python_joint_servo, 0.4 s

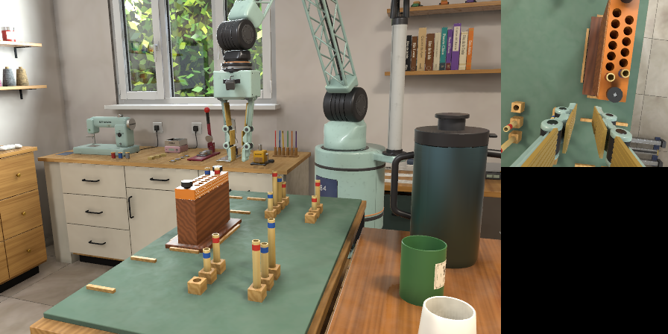R joints -16 25 115 0 39 -19, 667 180 229, 2 0 -100, 57 -82 1, 30. Torso joints 175. Base. Camera 1357 1271 453, -55 -81 -20, -83 56 -3
arm.servo_j([-0.276, 0.440, 2.000, -0.003, 0.683, -0.325])
arm.gripper.move(0.030)
torso.move(0.175)
base.move(0.000, 0.000, 0.000)

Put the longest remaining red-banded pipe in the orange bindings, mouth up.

arm.servo_j([-0.329, 0.371, 2.199, -0.001, 0.571, -0.572])
